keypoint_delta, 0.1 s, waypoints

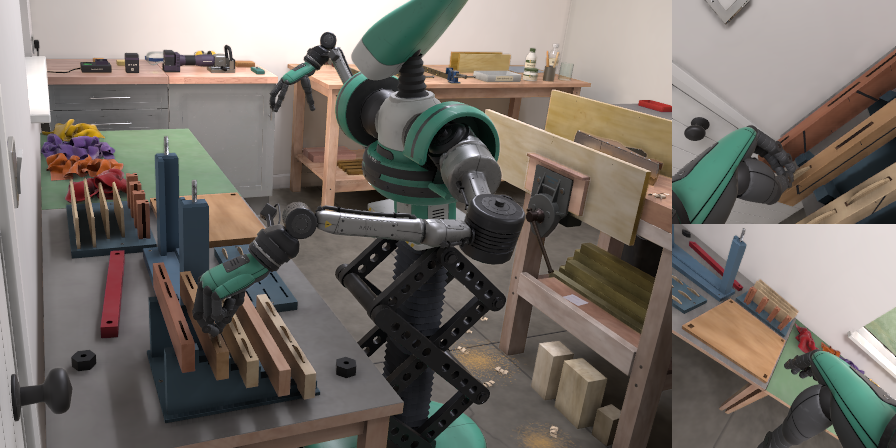R -100 436 2076, 0 100 0, -93 0 -36, 96, tips 15 -12 123, 21 106 124, 4 106 125, -13 107 122, -28 104 102. L -157 569 979, -11 99 -4, 93 12 35, 0, tips 16 -43 122, 24 -52 125, 6 -51 124, -10 -40 63, -21 -39 56. Base. Camera 737, 2 36 93, 100 -6 0

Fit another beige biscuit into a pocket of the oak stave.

R499500500 L501484507511502504489499496t500510502i501492501m500491501r500500502l500501502 B500500500
